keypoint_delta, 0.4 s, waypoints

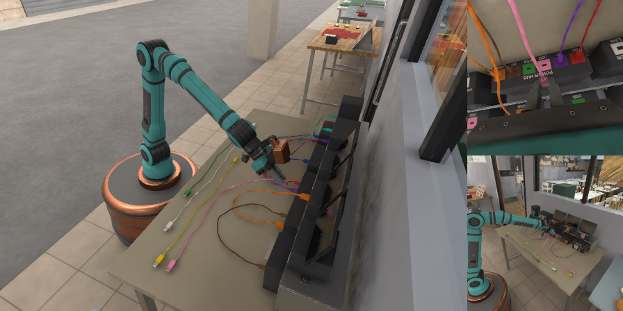R 184 671 761, 66 68 -31, 42 0 91, 15. Camera 783, 1 60 80, 100 -1 0

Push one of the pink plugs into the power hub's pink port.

R507532497507500513494500487
